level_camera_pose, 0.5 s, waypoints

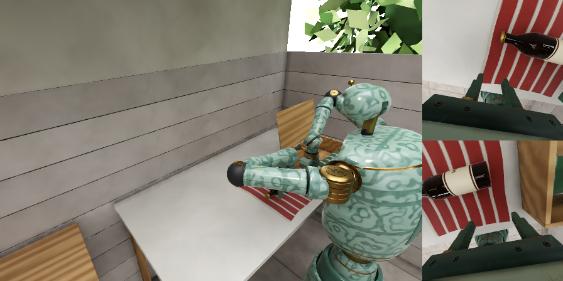R 483 719 976, 0 100 0, 78 0 63, 80. L 316 719 843, 0 100 0, 77 0 64, 40. Base. Camera 827, -2 44 90, 100 5 0
R621680494500600500578500563080 L579680461500600500577500564040 B500500500

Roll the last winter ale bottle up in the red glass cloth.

R627696484515597483578499563040 L588696453514597483577500564040
